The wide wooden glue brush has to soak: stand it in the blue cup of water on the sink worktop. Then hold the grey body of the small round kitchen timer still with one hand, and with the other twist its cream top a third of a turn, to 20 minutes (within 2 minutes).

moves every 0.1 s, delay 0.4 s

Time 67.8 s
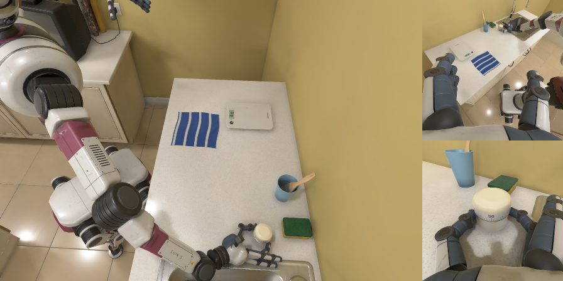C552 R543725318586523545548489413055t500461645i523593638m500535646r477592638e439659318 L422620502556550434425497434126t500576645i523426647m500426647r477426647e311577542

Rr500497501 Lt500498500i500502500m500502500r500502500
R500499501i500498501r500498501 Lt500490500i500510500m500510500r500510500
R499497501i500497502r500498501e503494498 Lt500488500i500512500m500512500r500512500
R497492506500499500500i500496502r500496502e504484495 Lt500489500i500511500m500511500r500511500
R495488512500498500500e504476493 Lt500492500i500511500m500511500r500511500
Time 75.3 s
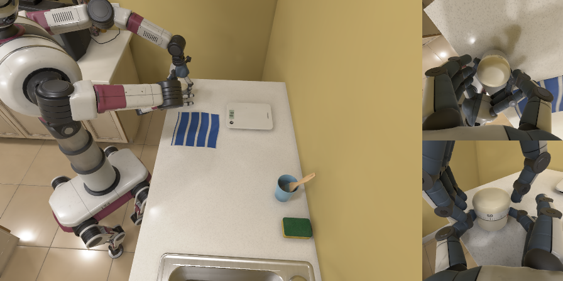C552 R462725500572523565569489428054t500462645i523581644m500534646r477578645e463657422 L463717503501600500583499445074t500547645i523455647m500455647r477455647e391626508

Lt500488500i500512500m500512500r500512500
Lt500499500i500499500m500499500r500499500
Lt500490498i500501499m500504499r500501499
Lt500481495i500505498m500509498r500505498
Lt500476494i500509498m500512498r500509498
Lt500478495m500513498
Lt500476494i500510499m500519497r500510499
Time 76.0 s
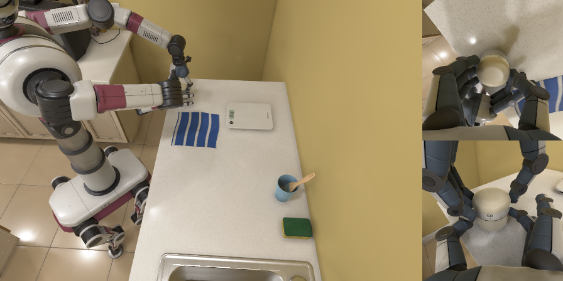C552 R462725501572523565569489428054t500462645i523581644m500534646r477578645e463657423 L463717503501600499583499445059t500539645i523466647m500463647r477466647e391626508

Lt500476494
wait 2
L499500501500507500500
L499500501500516500500
L500500500500527500500
L500500500500536500500
L500500500500543500500e499505504
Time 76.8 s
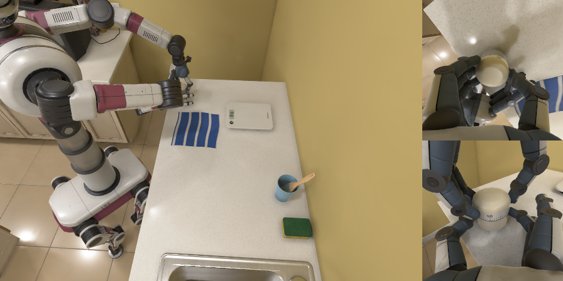C552 R462725501572523566569489428054t500462645i523581644m500534646r477578645e462657423 L463717503501600500583499444055t500536644i523471646m500463647r477471646e391626507

L499500500501546500500
L499500500500546500500
L499500500500547500500
Re501500499 L499500500500547500500e498505505
L499500500500547500500
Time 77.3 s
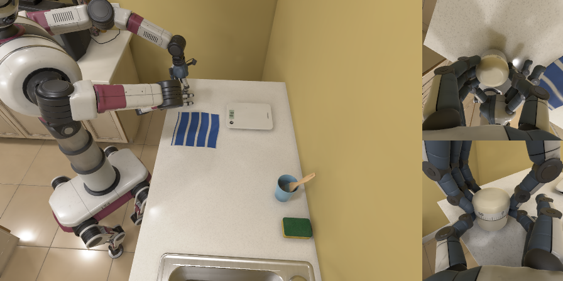C552 R462725501572523565568489428054t500462645i523581644m500534646r477578645e462657423 L463717503500600500539500408055t500536644i523471646m500463647r477471646e390627508

L499500500500546500500
L499500499500546500500
L499500499500544500500
R501501500500500500500 L499500500500540501500e497505503
L499500500500531501500
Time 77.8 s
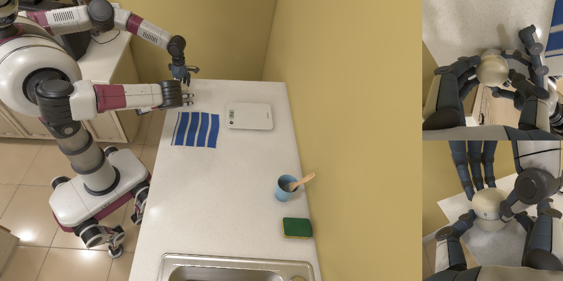C552 R462725500572523565568489428054t500462645i523581644m500534646r477578645e462657423 L463717503501600500459500409055t500536644i523471646m500463647r477471646e389629510

L499500500500521501500
L499500500500511501500
hold
hold
Lt500482496i500507499m500515498r500507498
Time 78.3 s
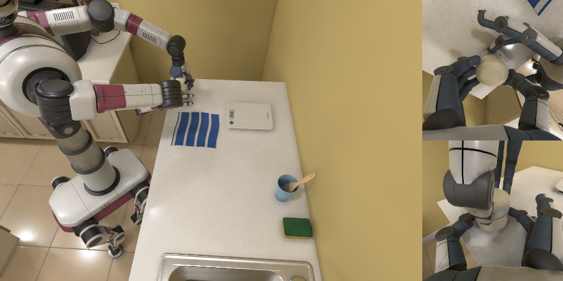C552 R462725500572523565568490428054t500462645i523581644m500534646r477578645e462657423 L463717503501600500411501454055t500536644i523470646m500463647r477470646e389630511

Lt500494499i500502499m500505499r500503499
Lt500501500i500499500m500499500r500499500
Lt500502500i500498500m500498500r500498500
Lt500503500i500497500m500497500r500497500
Lt500504500i500496500m500496500r500496500
Lt500512500i500484500m500489500r500485500
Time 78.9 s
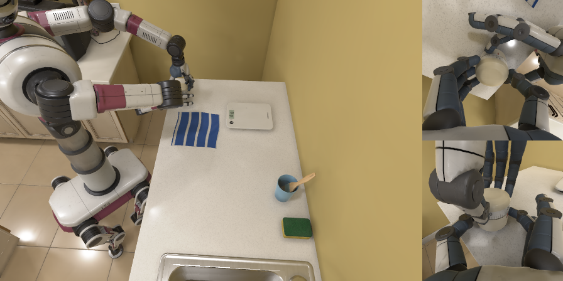C552 R462725500572523565568490428054t500462645i523581644m500534646r477578645e462657423 L463717503501600500409501459058t500537645i523469646m500461647r477469646e389630511

Lt500510500m500491500
Li500489501m500496500r500489500
hold
hold
L500498500
